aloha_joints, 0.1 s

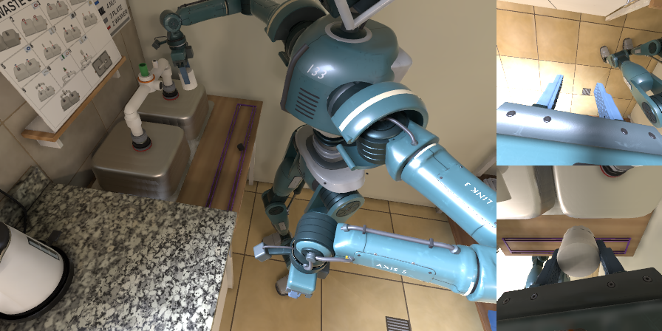R joints 57 83 -63 97 93 -91 26, 369 -464 294, -13 10 -99, -23 -97 -7, 56. L joints 67 104 -80 140 85 -78 5, 246 376 300, 0 -1 -100, -52 -85 0, 53. Torso joints 492. Base. Camera 416 543 927, -19 -62 -77, -96 27 2
[1.177, 1.823, -1.400, 2.435, 1.475, -1.357, 0.083, 0.48, 1.003, 1.452, -1.098, 1.698, 1.626, -1.591, 0.458, 0.51, 0.492, 0.000, 0.000, 0.000]

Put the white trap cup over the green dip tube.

[1.177, 1.822, -1.400, 2.434, 1.475, -1.357, 0.083, 0.48, 1.113, 1.405, -1.055, 1.702, 1.595, -1.670, 0.421, 0.40, 0.492, 0.000, 0.000, 0.000]
